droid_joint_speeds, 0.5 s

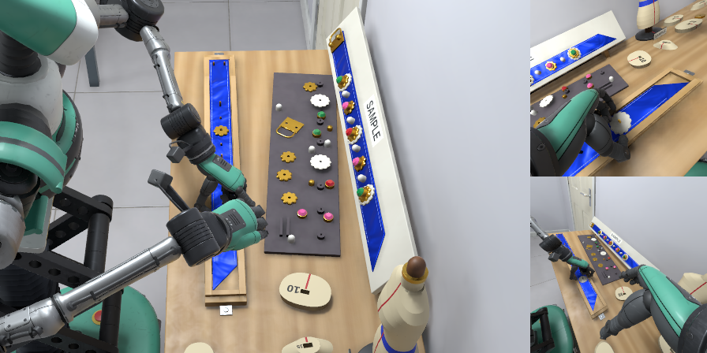R joints 74 97 -53 123 128 -61 -6, 391 -242 278, -21 37 -91, 80 60 6, 96, tips 15 -12 123, 21 106 124, 4 106 125, -13 107 122, -28 104 102. L joints 61 52 -84 128 26 -55 79, 400 17 22, -9 -32 -94, -97 25 0, 34, tips 15 -12 110, 15 -80 109, 6 -43 74, -10 -40 65, -21 -39 58. Torso joints 206. Base. Camera 394 -1116 1305, 6 70 -71, 100 -6 2

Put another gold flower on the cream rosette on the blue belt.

[0.00, 0.00, 0.00, 0.00, 0.00, 0.00, 0.00, 0.00, 0.000, 0.000, 0.000, 0.000, 0.000, 0.000, 0.000, 0.000, 0.000, 0.000, 0.000, 0.000, 0.000, 0.000, 0.000, 0.38, -0.03, 0.04, -0.18, 0.50, -0.12, -0.48, 0.66, 0.005, -0.009, -0.004, 0.000, 0.000, 0.000, 0.000, 0.000, 0.000, 0.000, 0.000, 0.000, 0.000, 0.000, 0.000, 0.001, 0.000, 0.000, 0.000]
